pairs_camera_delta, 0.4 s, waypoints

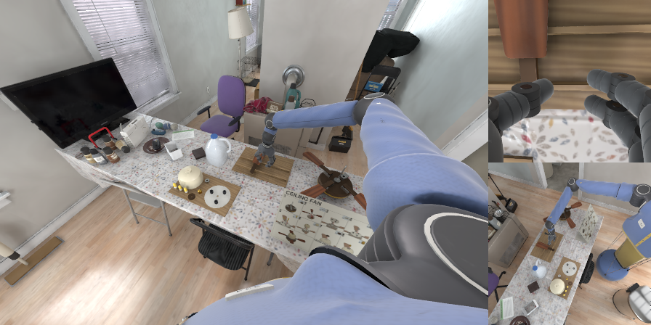R 141 -4 1162, -1 57 82, 88 39 -27, 34, tips 0 -29 176, 15 27 178, -15 27 178. Base. Head -23 46. Camera 1699, 0 -69 -72

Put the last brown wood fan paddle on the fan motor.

position x=-62 y=-4 z=+43 rotation rx=-12.4 ry=-4.3 rz=-3.8 grip=+1 thumb thumb_x=+0 thumb_y=+0 thumb_z=+0 index index_x=+0 index_y=+0 index_z=-1 middle middle_x=+0 middle_y=+0 middle_z=+0 | base forward=+0 left=+0 turn_left=+0.0 | head pan=+0.1 tilt=+0.0
